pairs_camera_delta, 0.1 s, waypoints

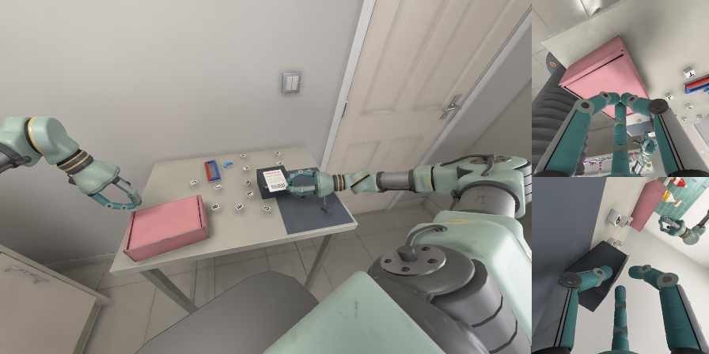R 92 35 659, -97 9 24, -22 -75 -62, 29, tips 0 -22 147, 19 11 147, -19 11 147. L -393 74 528, 34 67 66, -36 -56 75, 3, tips 0 9 147, 8 -4 147, -8 -5 147. Base. Camera 1405, 0 -75 -67

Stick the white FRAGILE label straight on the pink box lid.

R: position x=-19 y=-2 z=+2 rotation rx=+0.6 ry=+0.4 rz=+0.3 grip=-1 thumb thumb_x=+0 thumb_y=+0 thumb_z=+0 index index_x=+0 index_y=+0 index_z=+0 middle middle_x=+0 middle_y=+0 middle_z=+0 | L: position x=+1 y=+0 z=+0 rotation rx=+0.3 ry=+0.1 rz=+0.0 grip=+1 thumb thumb_x=+0 thumb_y=+0 thumb_z=+0 index index_x=+0 index_y=+0 index_z=+0 middle middle_x=+0 middle_y=+0 middle_z=+0 | base forward=+0 left=+0 turn_left=+0.0
